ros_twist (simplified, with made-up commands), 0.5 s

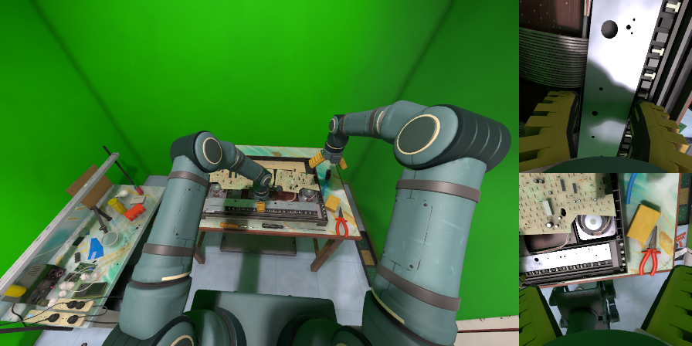R 625 -241 271, 0 0 -100, 0 -100 0, 87. L 571 27 58, 0 0 -100, -100 -1 0, 50. Camera 90 5 776, 69 4 -72, 6 -100 0

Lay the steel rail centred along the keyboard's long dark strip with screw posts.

right_twist: {linear: {x: 0.000, y: 0.000, z: 0.000}, angular: {x: 0.00, y: 0.00, z: 0.00}}
right_gripper: {position: 0.087}
left_twist: {linear: {x: -0.004, y: 0.001, z: 0.098}, angular: {x: 0.00, y: 0.01, z: 0.00}}
left_gripper: {position: 0.077}
